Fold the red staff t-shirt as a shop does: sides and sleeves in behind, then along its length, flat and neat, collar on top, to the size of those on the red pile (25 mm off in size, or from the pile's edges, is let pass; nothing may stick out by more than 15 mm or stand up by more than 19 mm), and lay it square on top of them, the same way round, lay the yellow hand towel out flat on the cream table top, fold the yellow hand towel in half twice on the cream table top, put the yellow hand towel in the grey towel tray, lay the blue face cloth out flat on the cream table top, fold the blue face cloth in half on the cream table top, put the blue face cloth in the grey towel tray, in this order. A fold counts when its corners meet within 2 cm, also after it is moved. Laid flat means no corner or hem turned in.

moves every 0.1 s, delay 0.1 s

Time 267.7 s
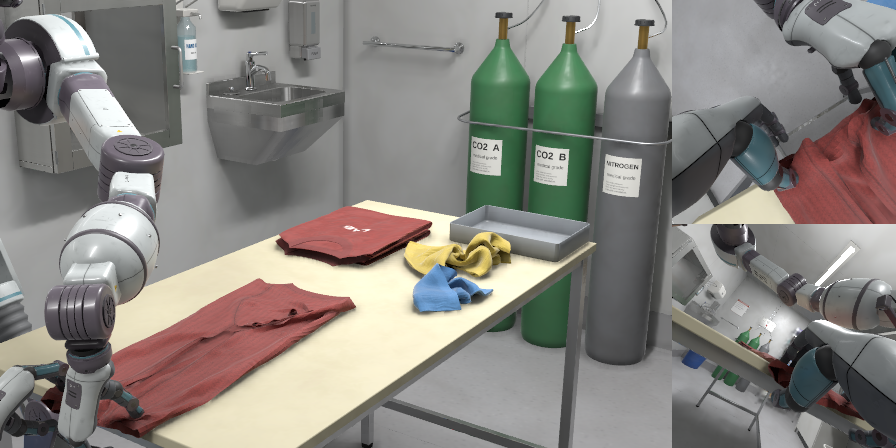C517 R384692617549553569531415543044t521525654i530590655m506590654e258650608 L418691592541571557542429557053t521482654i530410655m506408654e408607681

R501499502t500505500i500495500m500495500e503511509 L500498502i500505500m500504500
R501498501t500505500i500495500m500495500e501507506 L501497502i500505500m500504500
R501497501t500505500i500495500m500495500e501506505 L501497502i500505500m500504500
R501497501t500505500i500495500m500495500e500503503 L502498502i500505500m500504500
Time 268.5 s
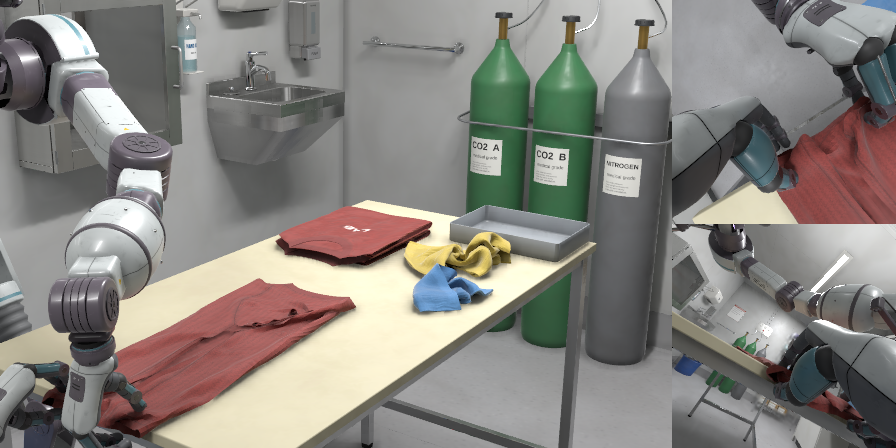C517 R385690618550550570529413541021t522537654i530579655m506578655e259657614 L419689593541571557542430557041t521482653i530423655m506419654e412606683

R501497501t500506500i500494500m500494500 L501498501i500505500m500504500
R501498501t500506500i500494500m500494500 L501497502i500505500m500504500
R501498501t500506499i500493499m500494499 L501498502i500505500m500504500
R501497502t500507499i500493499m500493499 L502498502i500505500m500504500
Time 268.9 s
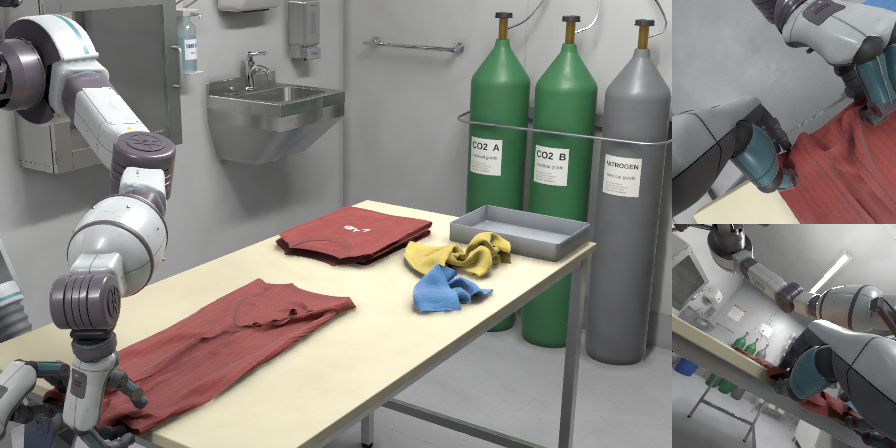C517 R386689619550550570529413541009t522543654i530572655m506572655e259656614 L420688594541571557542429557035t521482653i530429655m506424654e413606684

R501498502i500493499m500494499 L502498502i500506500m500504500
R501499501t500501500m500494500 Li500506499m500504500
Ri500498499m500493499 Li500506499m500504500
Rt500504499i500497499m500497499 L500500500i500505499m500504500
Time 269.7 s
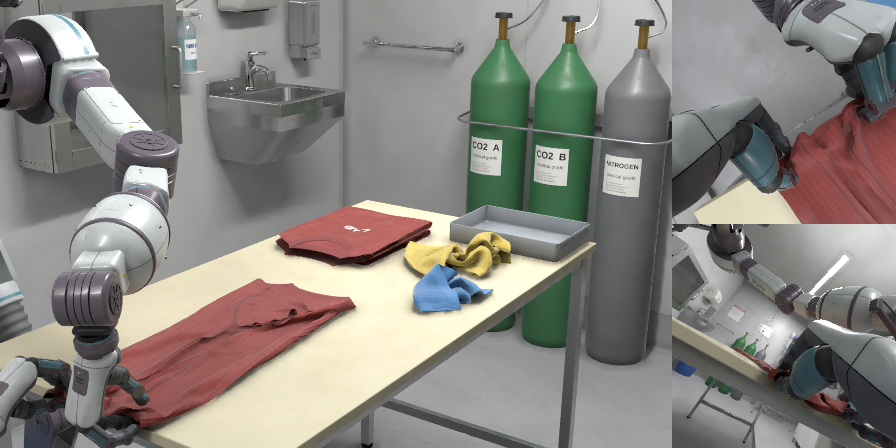C517 R386687619551550570528413541002t522545654i530568655m506568655e259656614 L420687595541571557542429557025t521482653i530440654m506434654e414605685

Rm500493497 Lm500505500
Lt500490500i500499500m500499500
Lt500485499i500502499m500500499
Lt500491500i500500501m500502500
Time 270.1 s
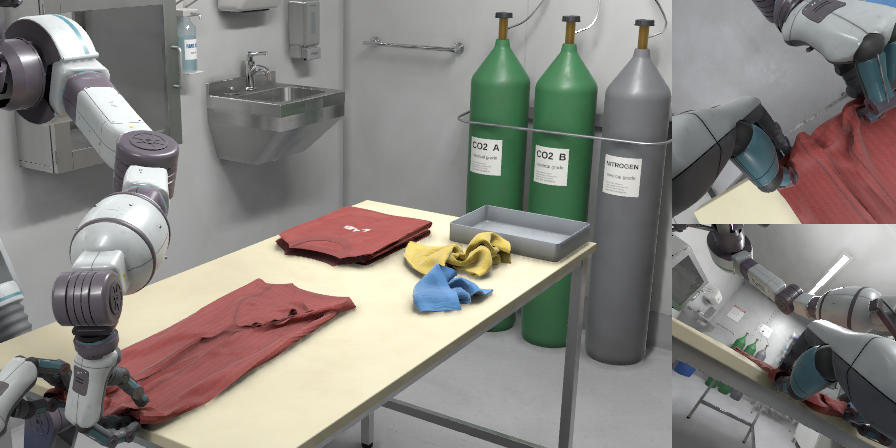C517 R386687619551550570528413541001t521546654i530567655m505568655e259656614 L420687595541571557542429557018t521477653i530440654m506437654e414605685

Lt500493501
Lt500493501
Lt500491500
Lt500490500
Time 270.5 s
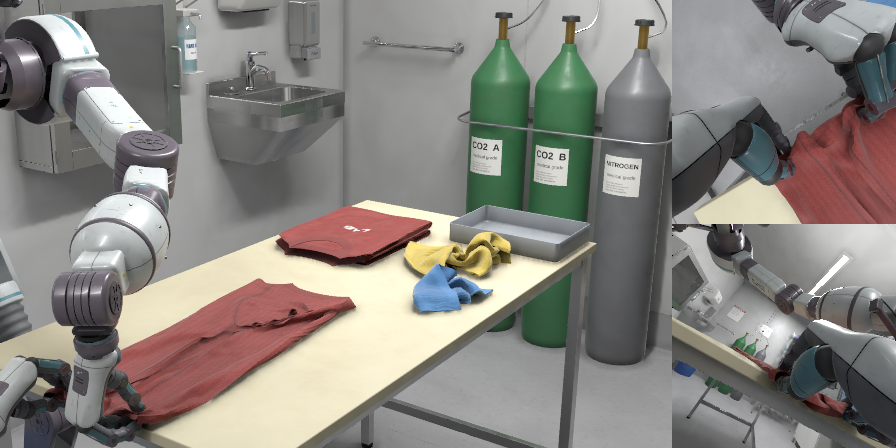C517 R386687619551550570528413541001t521546654i530567655m505568655e259656614 L420687595541571557542429557006t521466654i530439654m506439654e414605685

Lt500491500
Lt500491500
Lt500493498m500502499
Lt501487496i500507498m500504498
Lt501482495i499511496m500506497
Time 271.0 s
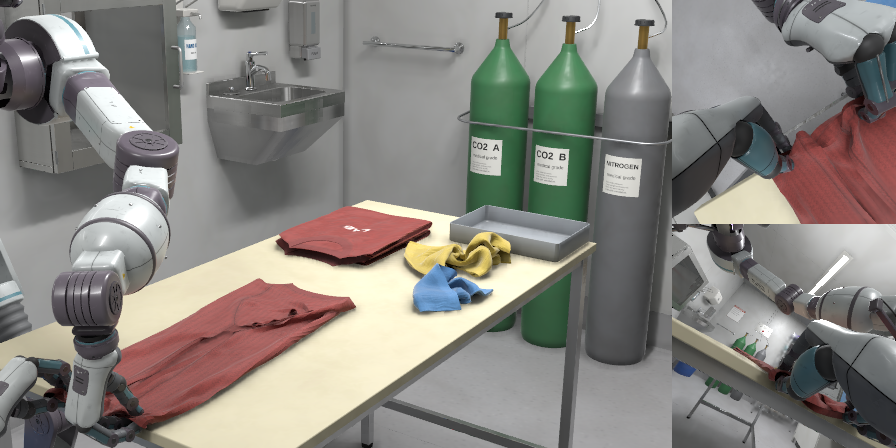C517 R386687619551550570528413541001t521546654i530567655m505568655e259656614 L420687595541571557542429557003t521461655i530437655m506438655e414605685

Lt501481495i499512496
hold
hold
hold
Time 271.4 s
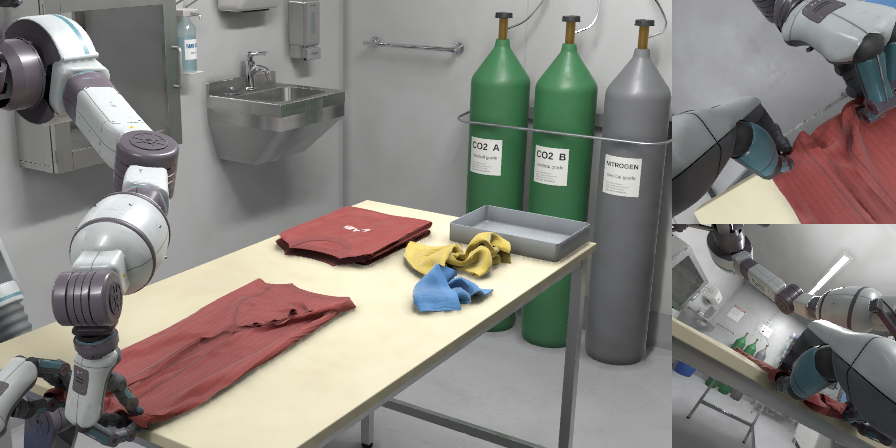C517 R386687619551550570528413541001t521546654i530567655m505568655e259656614 L420687595541571557542429557001t521460654i529439654m505439655e414605685

L501500500
L501499501
L501498501
L502498502t501485496i500507498m501504498
L502498502t501488497i500505498
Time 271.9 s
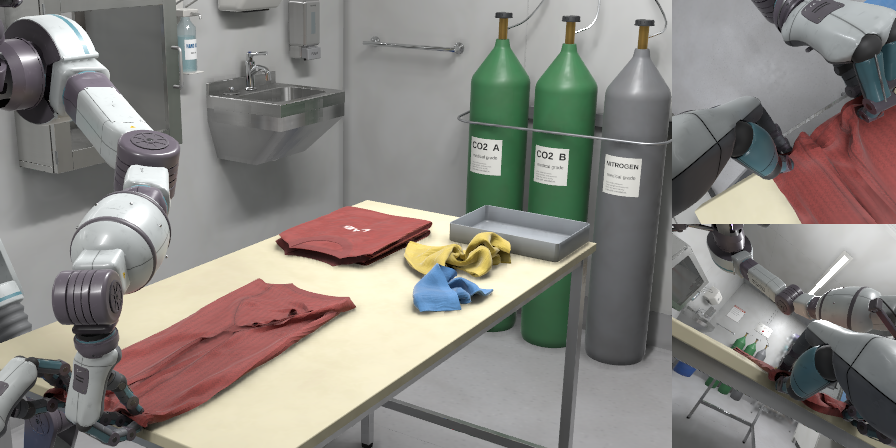C517 R386687619551550570528413541001t521546654i530567655m505568655e259656614 L420687595541571557542429557001t521460654i529439654m505438655e415605685

Lt501487497i500506498
Lt501486496i499508497
Lt501486496
L500500500t501485496i499509497m500505498
Lt501484495i500510496m501505497
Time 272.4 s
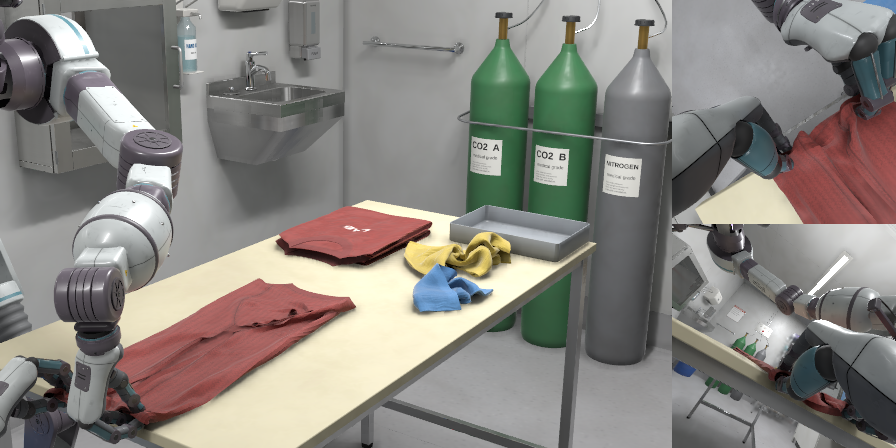C517 R386687619551550570528413541001t521546654i530567655m505568655e259656614 L421686595541571557542430557001t521460654i530438655m506438655e416605686

Lt502483495m501506497
Lt502481495i499510497
Lt502480494
hold
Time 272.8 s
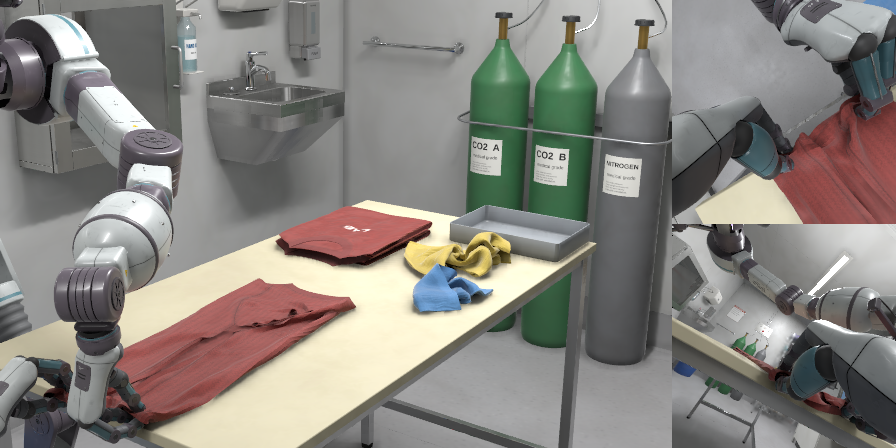C517 R386687619551550570528413541001t521546654i530567655m505568655e259656614 L421686596541571557542430557001t521460654i530440654m506438655e416605686

Li499511496
hold
R501498501500500501500 L500496500
R501492502499500502500 L501491501499500501500
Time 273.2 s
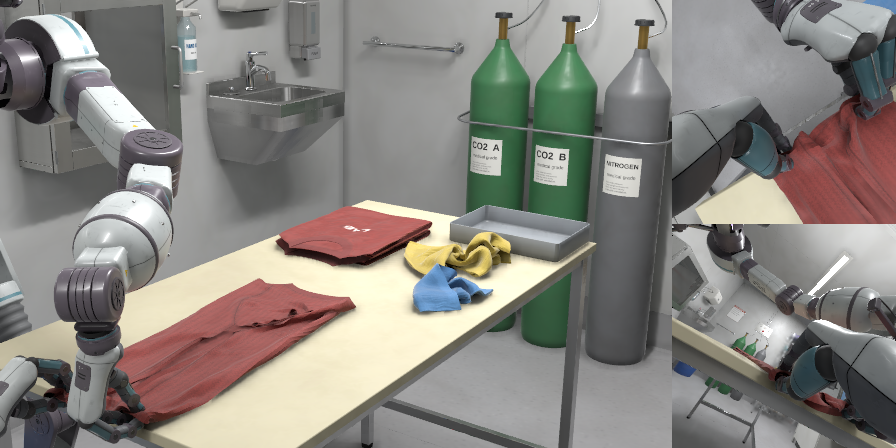C517 R386687619550550570528413541001t521546654i530567655m505568655e259656614 L421686596541571557542429557001t521460654i530439655m506438655e416605686

R502486502497500502500 L502486503498500502500
R502482503496500502500 L503483504497499502500e518491511
R503479505496500503500 L503480505496499502500e520489512
R503477505496500503500 L504478506496500502500
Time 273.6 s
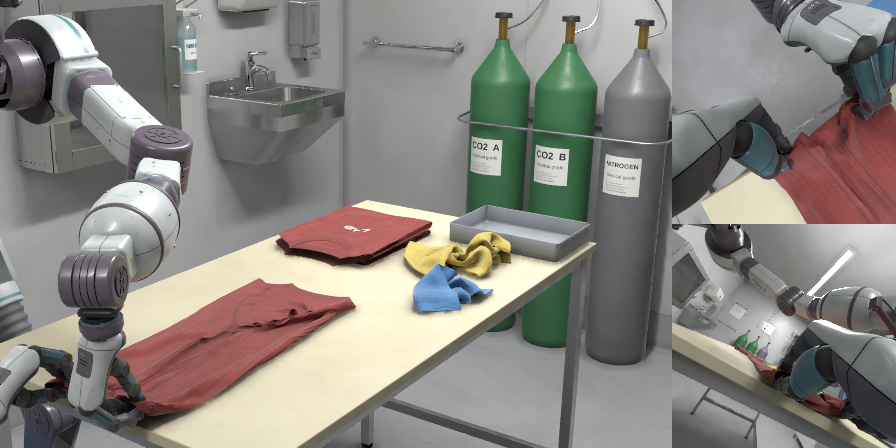C517 R387682620549554569531416544001t521545654i530567655m506566654e257654612 L421681596539573555543432560001t521460654i530439654m506438655e421603689

R504475505496500503500e493484488 L504477507497500503500
R504475507495500503500e494484487 L505475507497500503500
R505473508495500503500e495484488 L506473508496499503500
R506472510495500503500e497484488 L506473510495499504500
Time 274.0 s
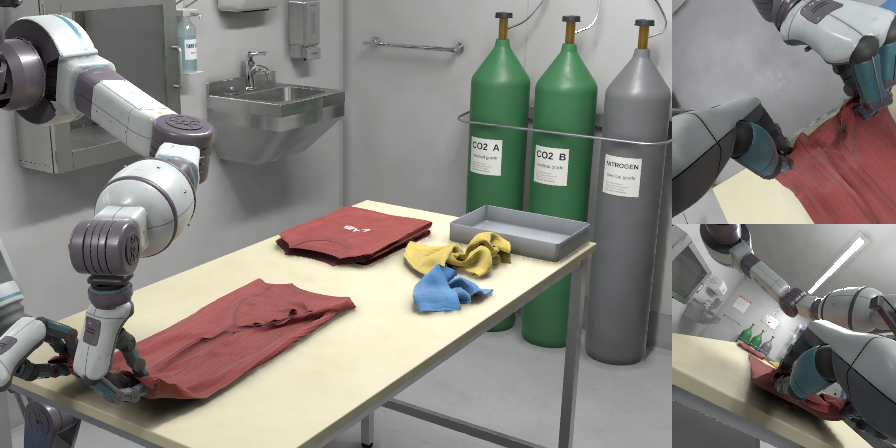C517 R388671623546562564535421551001t521545654i530567655m506566654e253645605 L423669599537578550545438564001t521460654i530439654m506438655e433597698

R507472511495500503500e499484488 L507473512496500504500
R508471512495500503500e501484488 L508473512496500503500
R508472512495500504500 L508473512496499503500
R508473513495500504500 L509474514496499504500
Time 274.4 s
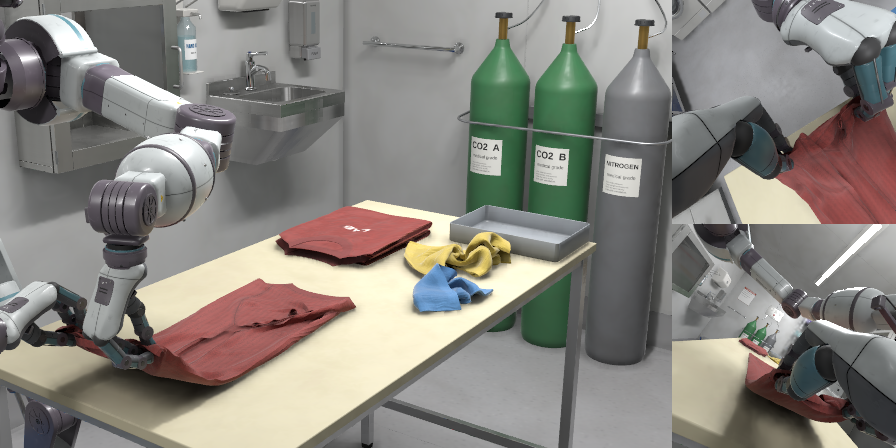C517 R391660627542568560539427556001t521545654i530567655m506566654e253640601 L426659603533583545548444568001t521460654i530439654m506438655e440594705

R508474514495500503500 L509475514496500504500
R509475514495500503500 L510476514496500503500
R509477514495500503500 L509479514496499503500e516492521
R509480514495499503500 L509480514496499503500
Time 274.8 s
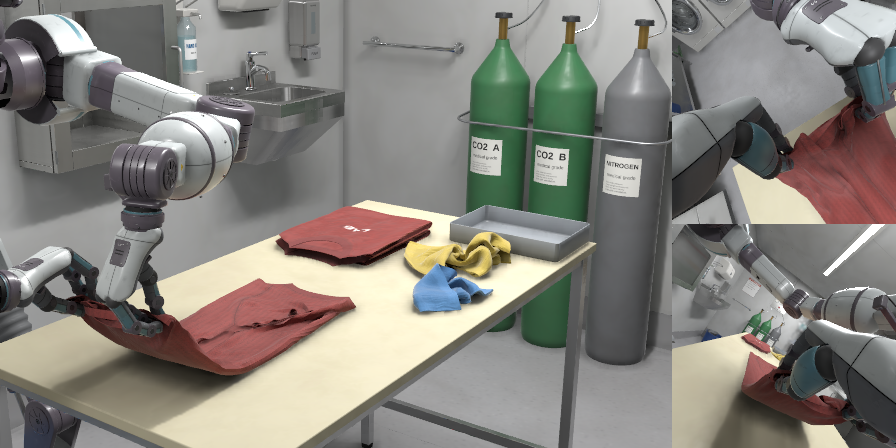C517 R395648634538576553543435563001t521545654i530567655m506566654e257632595 L430647610528588538550452572001t521459654i530439655m506438655e450591717

R508482513496499502500e511489490 L508482513497500503500
R508483512497500502500 L508485513498500502500
R507486510497500502500 L507488511498500502500
R505489509498500501500 L505490509498500502500
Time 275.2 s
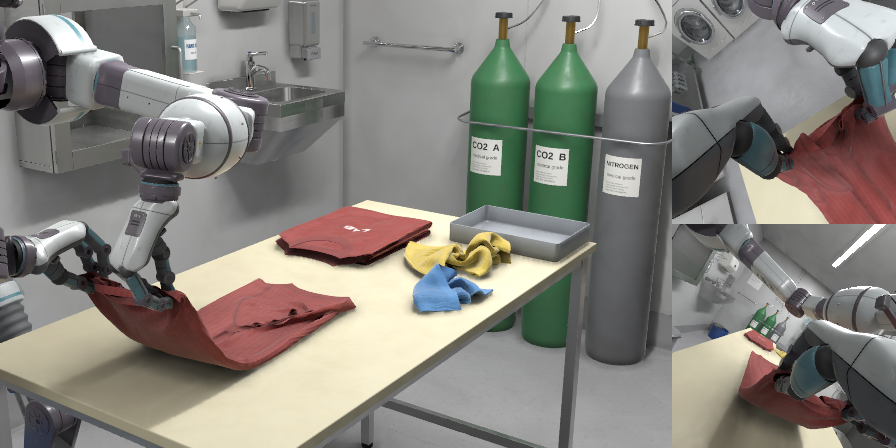C517 R398641639535580549545440566001t521545654i530567655m506566654e261629592 L433640615525590534551457574001t521459654i530439655m506438655e454590723

R503493506499500501500 L504494506
hold
hold
hold
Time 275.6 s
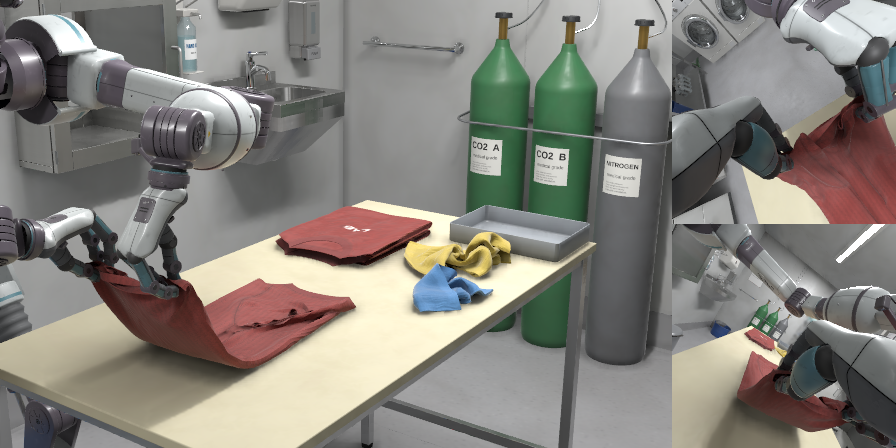C517 R399638641533582547546443568001t521545654i530567655m506566654e263628591 L434637617524591533552460575001t521459654i530439655m506438655e456589727

hold
L500499500
hold
hold
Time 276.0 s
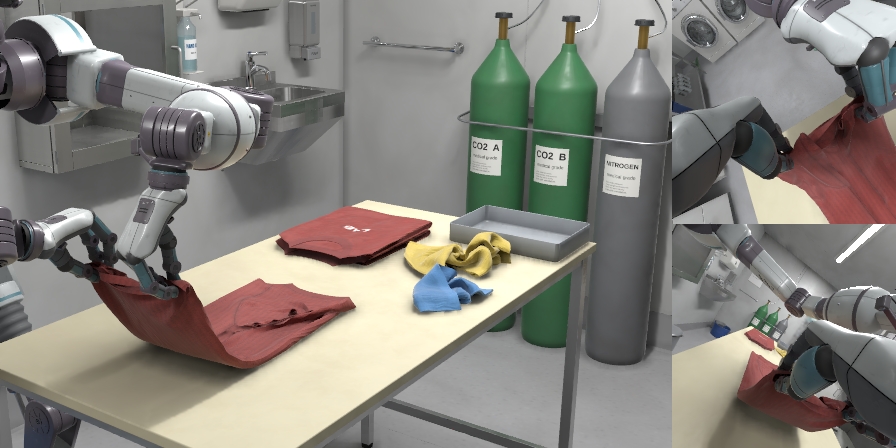C517 R399638641533582547546442568001t521545654i530567655m506566654e263628591 L434637617524591533552459575001t521459654i530439655m506438655e456589726

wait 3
R500499501 L500500501
R502495504498500500500 L503496505498499501500
R504490508497500501500 L506491509497499502500
R506487512497500501500 L508488513497500502500
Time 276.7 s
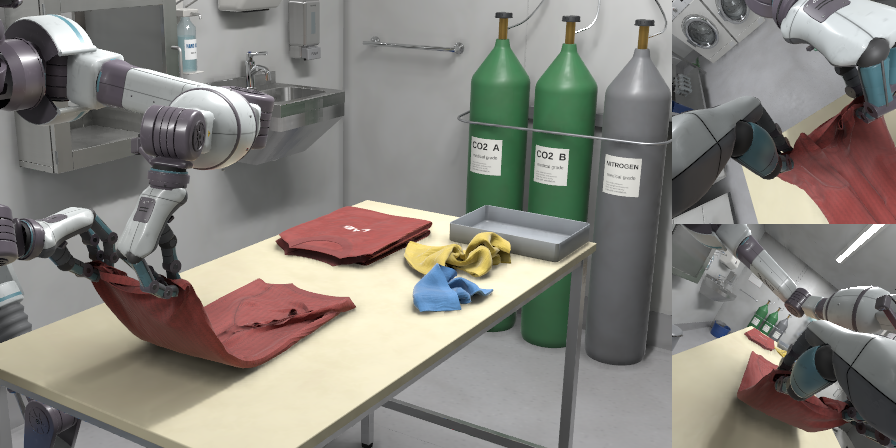C517 R400638642533582546546443568001t521545654i530567655m506566654e264628591 L434636618523592532552460576001t521459654i530439655m506438655e456590728

R508486514496500502500 L508488514497500502500
R509486515496500503500 L509487515497500502500
R509486515496500503500 L509487516497500503500
R510485517496500502500 L511487517497499503500
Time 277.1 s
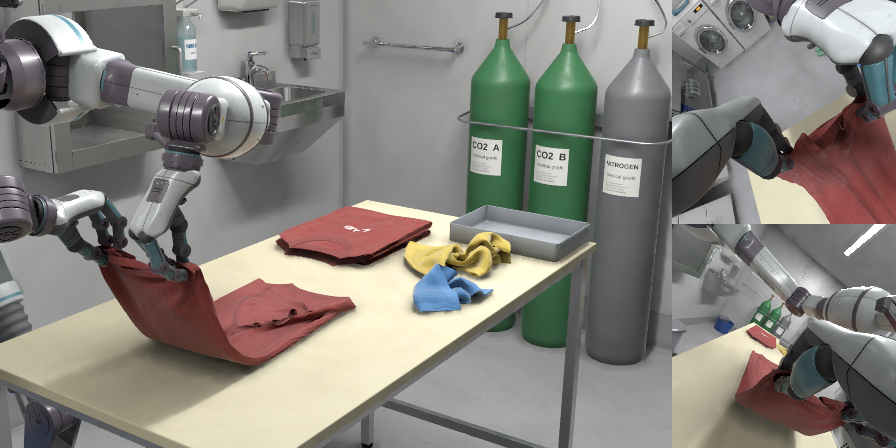C517 R403632647530586542547449571001t521545654i530567655m506566654e270626588 L438631624521594527553466578001t521459654i530439655m506438655e460589736

R512484520495500503500e524491493 L512486519496499503500e509496525
R513484521495500503500e528490493 L513485521496500503500
R513485523495500503500 L515485523496500503500
R514486525495500504500 L515487525496500503500
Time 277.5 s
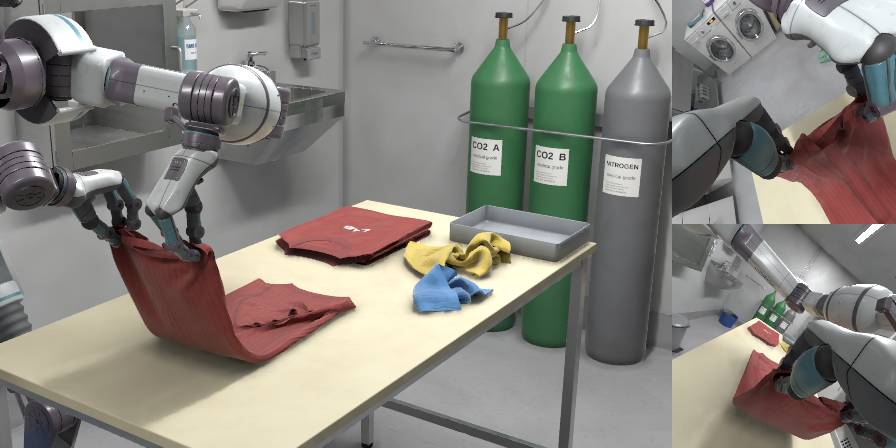C517 R407626655526590535549456575001t521545654i530567655m506565654e281622586 L443625631517596522554473580001t521459654i530439655m506438655e464588747

R516485525494500504500 L516486525495500503500
R516486527494500504500 L516488526495500504500
R517488529494500504500 L517490528495499504500
R518489530494500504500 L518490530495499504500e504503538
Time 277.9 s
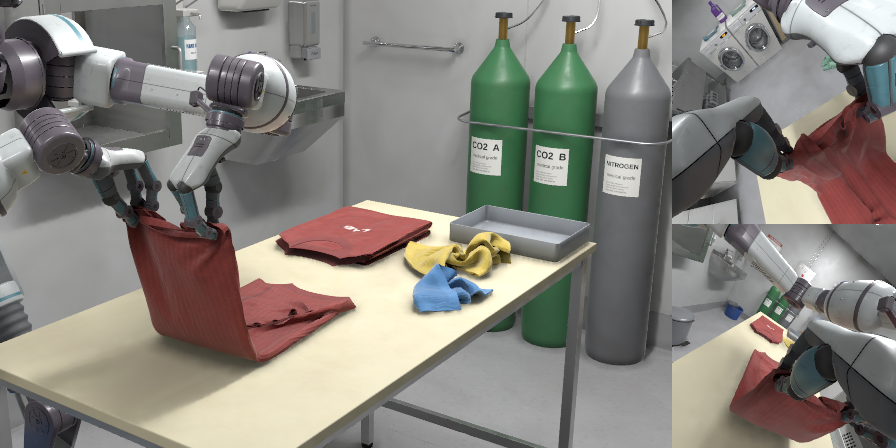C517 R415619668520594527552467579001t521545654i530567655m506565654e303618585 L450619644511598514555482582001t521459654i530439655m506438655e467591765

R518490530493500504500 L519491531495500504500e503502538
R518492531493500504500 L519494531495500504500e501505539
R519494533493500504500 L520496532495500505500e500507539
R520495533493500504500 L520496532494500504500e498507539
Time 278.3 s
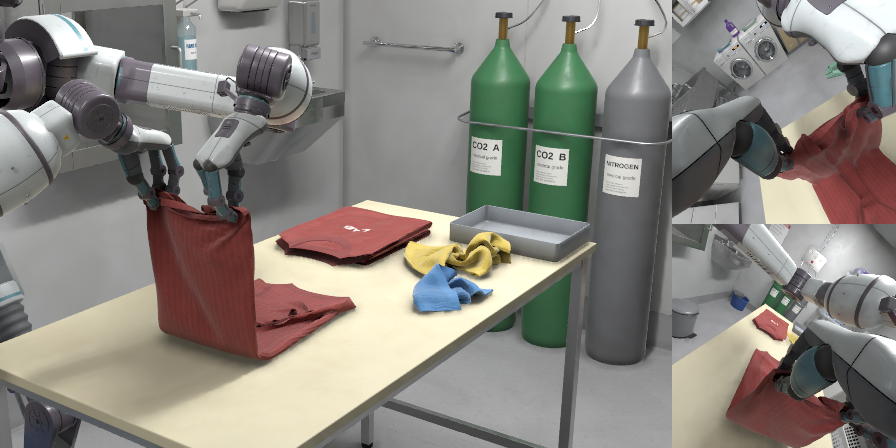C517 R421616679514597518554477581001t521545654i530567655m506565654e318615587 L457616655506600506555491583001t521459654i530439655m506438655e468592778

R520498533493500504500 L520500533494499504500e497507539
R519500533493500504500 L520501533494499504500e495507539
R519502534493499505500 L520504533495500505500e494508537
R520503533493500505500 L520504532494500504500e492507536
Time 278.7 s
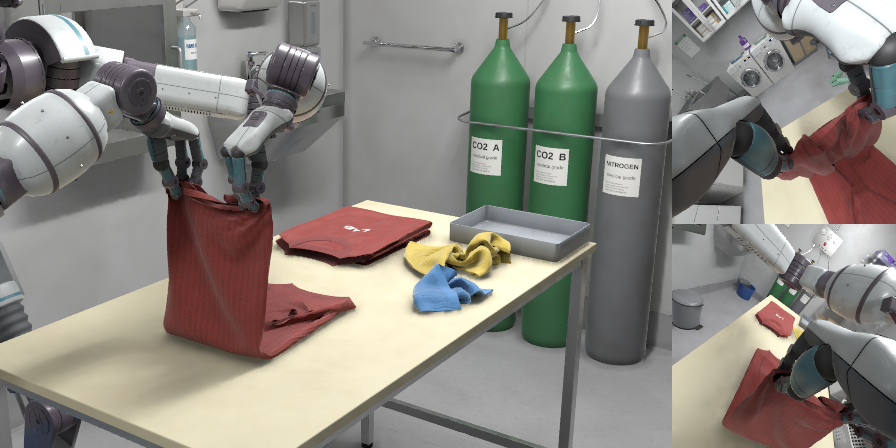C517 R429616693507599507555490583001t521545654i530567655m506565654e340609593 L465615669500600497555502584001t521459654i530439655m506438656e466595795

R519507533493500504500 L520508532494500504500e491508535
R519508533493500504500 L519509532495500504500e490507534
R518510532493500504500 L518512531495499504500e490508532
R518512530493500504500 L518513529494499504500e489508531
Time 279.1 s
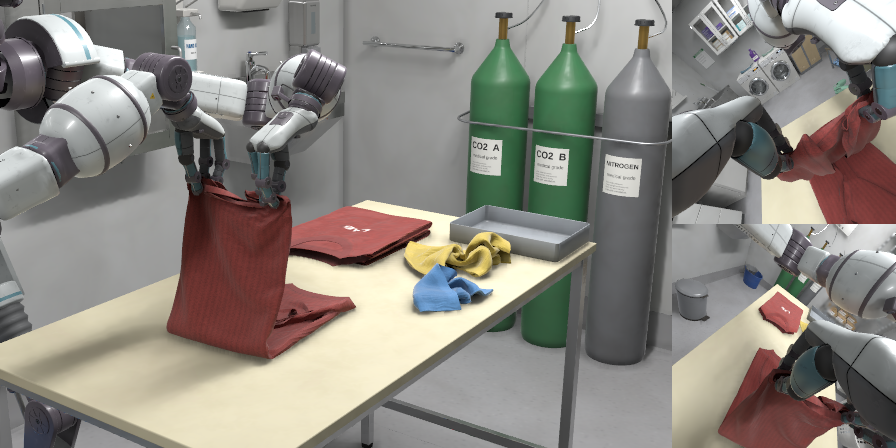C517 R438618707500600497555503584000t521545654i530567655m506565654e359603603 L473618683494599488554513583001t521459654i530439655m506438656e463598811

R517514529493500504500 L518515529494500504500e489507528
R517514528494500504500 L518516528495500504500e489506525
R516517527494500504500 L516518527495500504500e489507523
R515519526494499504500 L515519525495500504500e489507521
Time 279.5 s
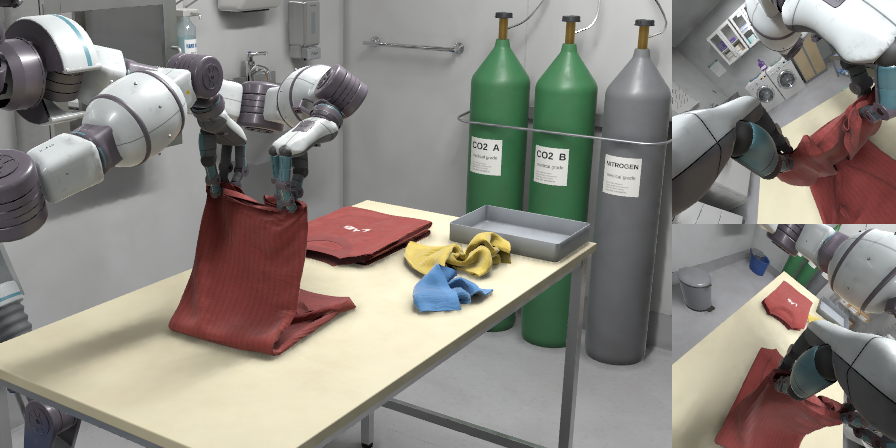C517 R446625720492599486554517583000t521545654i530567655m506565654e377599619 L482625697488597479553524581000t521459654i530439655m506438656e456602826

R514518525494499503500 L515519523495500504500e490506518
R513519523494500503500 L513521522495500504500
R512520521494500503500 L512521521495499503500
R511520519494500503500e517494525 L512521519496499503500
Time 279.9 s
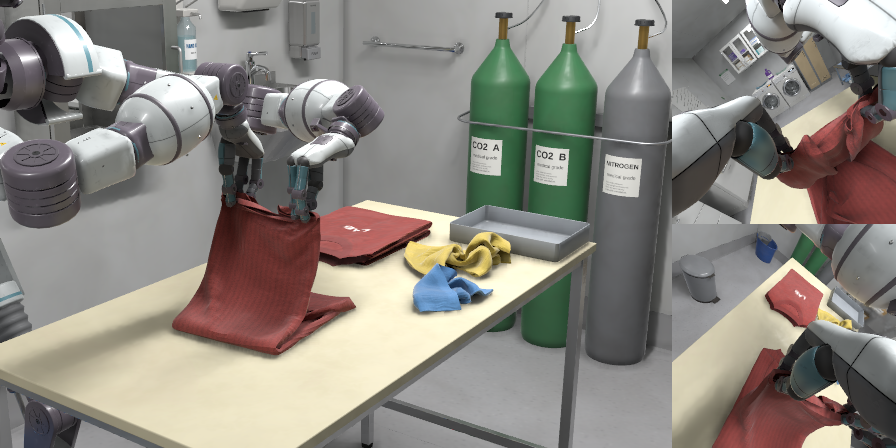C517 R451632729487596477552526581000t521545654i530567655m506565654e385598629 L487633705483594472551533579000t521459654i530438655m506438656e453605831

R510520518494500503500e516486522 L511520517496500503500
R510520516495500503500e515480519 L510520515496500503500
R509519515496500503500e514480519 L508521514496500502500
R508518513496500502500e512489519 L507520513496500502500
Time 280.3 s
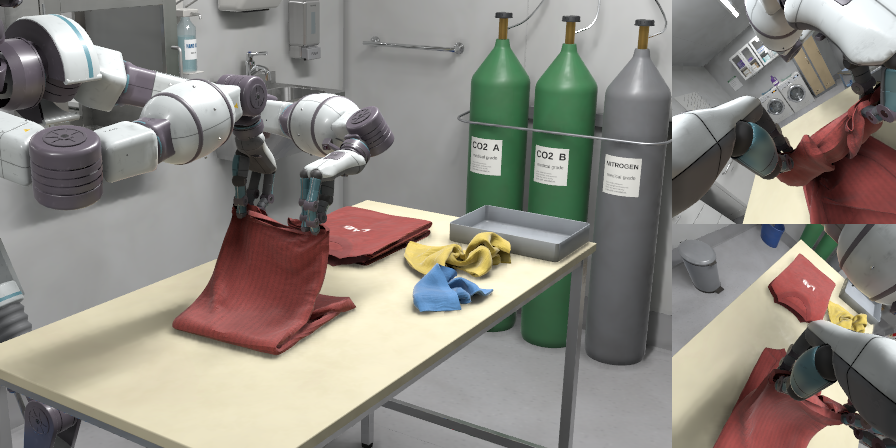C517 R455641737481593469550536579000t521545654i530567655m506565654e392593639 L492641713479591465549541577000t521459654i530438655m506438656e450608835

R507518512496500502500e510498520 L507518512497500502500
R506517510496500502500 L506517510497500502500
R506514508497500502500 L506514508497499502500
R504514507497500502500 L504515507498500502500
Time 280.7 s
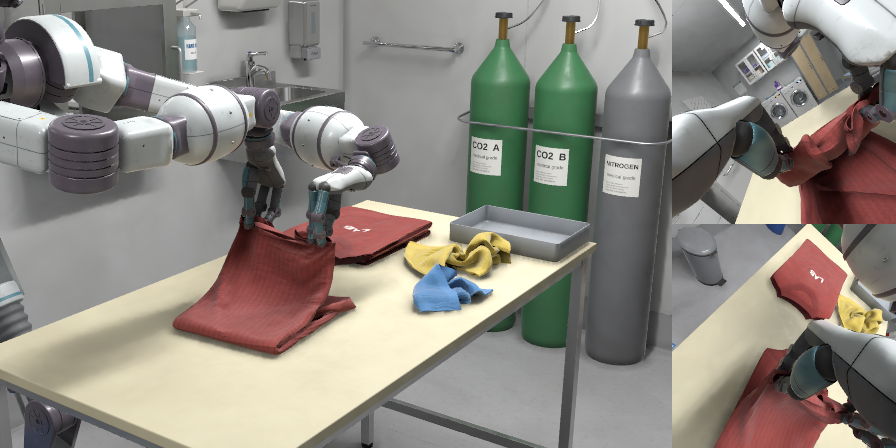C517 R458649742478590463549543576000t521545654i530567655m506565654e397590648 L495649718476588460547547575000t521459654i530438655m506438656e448611837

R503512506 L503512506498500501500
R502507504499499500500 L502507503499500501500
L501502501
R499499500500500500500
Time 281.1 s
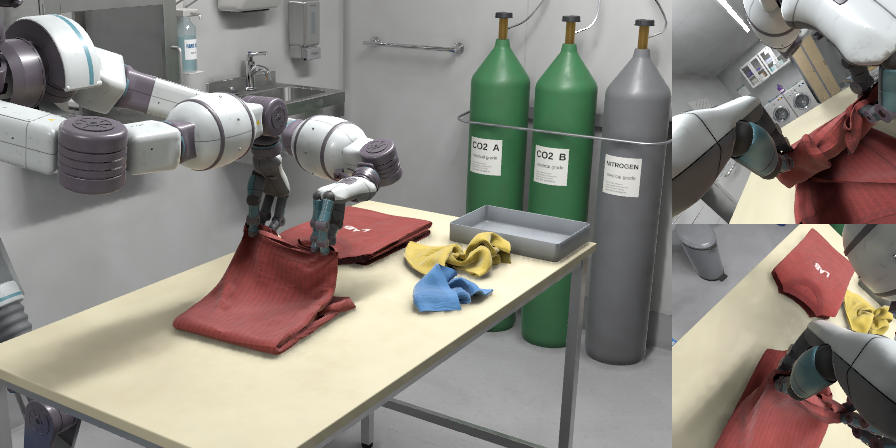C517 R460654744476588460547547575000t521545654i530567655m506565654e398592653 L496654720474587457546550573000t521459654i530438655m506438656e447614837

hold
R500500500
hold
hold
hold
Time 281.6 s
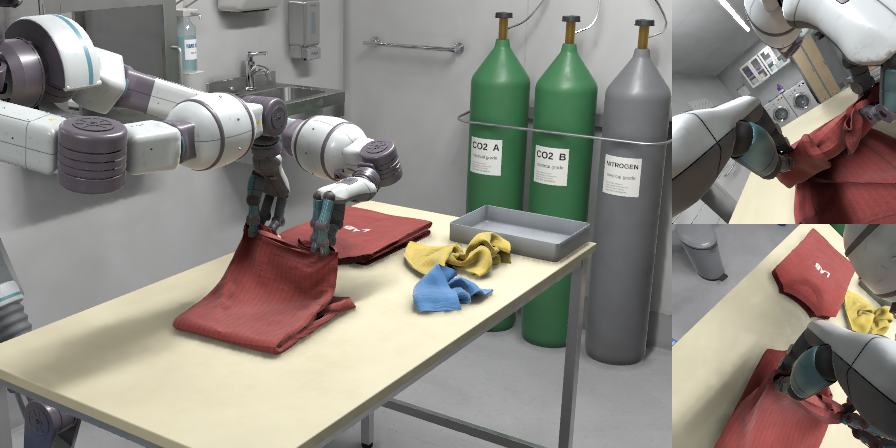C517 R460654744476588460547547575000t521545654i530567655m506565654e398592653 L496654720474587458546550573000t521459654i530438655m506438656e447614837

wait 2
R501505503499500501500 L502505502499500501500
R503512506497500502500 L504512505498500501500
R505520509496500503500 L506520508496500502500
R506524511495500503500 L507524510495499503500e497510497
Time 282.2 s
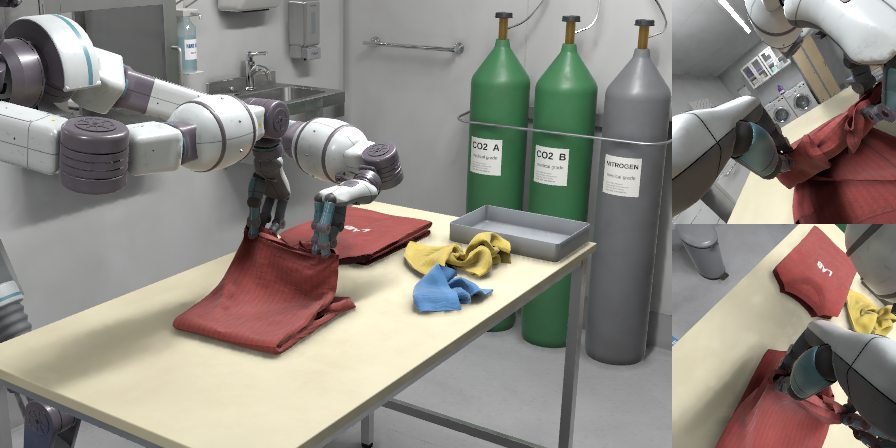C517 R460656745474587459547549574000t521545654i530567655m506565654e399593656 L497656721473586457546551573000t521459654i530438655m506437656e446615837

R506525511495499503500 L507526510496499503500e498511496
R505524510495499503500e505513528 L506524509496500503500e498512494
R503523508495500503500e502520526 L505521507496500503500
R503519506495500503500e501517524 L504518505496500502500
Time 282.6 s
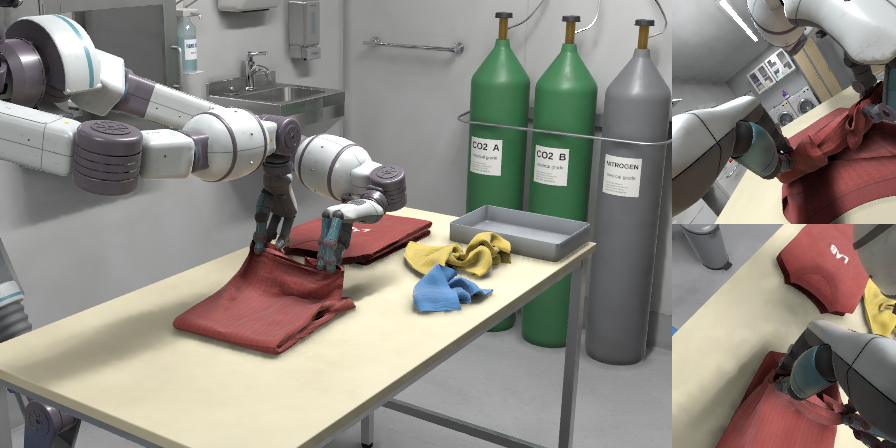C517 R463667750470582452543557570000t521545654i530566655m506565654e402597667 L499667725470581450543558569000t521459654i530438655m506437656e445620835

R503519506495500502500e500517522 L503519505497500502500
R503519506495500502500 L503518505497500502500
R502517505496500502500 L503516504497500502500
R501515503497500502500e497515515 L502514503497500502500
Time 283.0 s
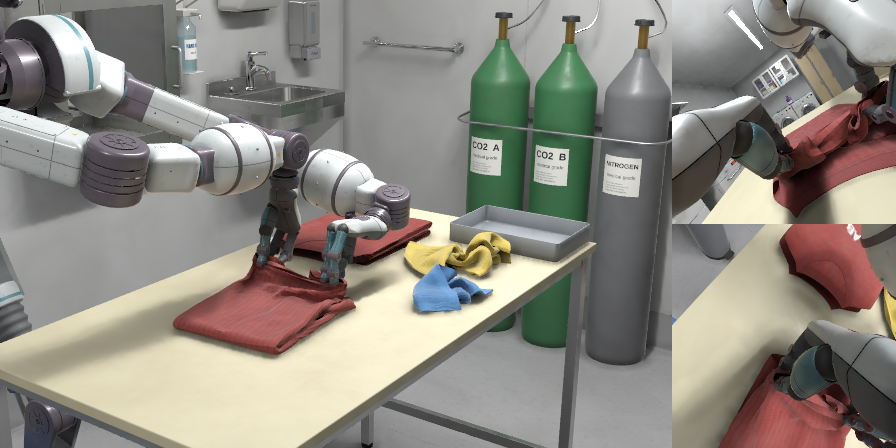C517 R464676752466577446540564565000t521545654i530566655m506565654e402605679 L501675728466577445540564565000t521459654i530438655m506437656e444626830

R500510500e496515508 L502510502498500501500
Re498507502 L501507501499500501500
hold
L500501500500500500500
